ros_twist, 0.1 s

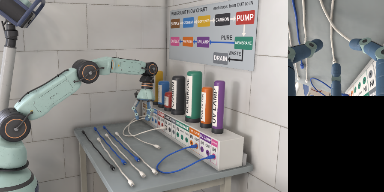R 579 73 113, -17 -16 -97, 95 -30 -12, 51, tips 0 -33 147, 29 17 146, -29 17 147. Base. Camera 4 -1270 523, 39 90 -20, 92 -39 0

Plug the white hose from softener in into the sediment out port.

twist: {linear: {x: -0.011, y: -0.154, z: -0.025}, angular: {x: -0.46, y: -0.01, z: 0.99}}
gripper: {position: 0.051}
thumb: {thumb_x: 0.000, thumb_y: 0.000, thumb_z: 0.000}
index: {index_x: 0.000, index_y: 0.000, index_z: 0.000}
middle: {middle_x: 0.000, middle_y: 0.000, middle_z: 0.000}
cmd_vel: {linear: {x: 0.000, y: 0.000}, angular: {z: 0.00}}
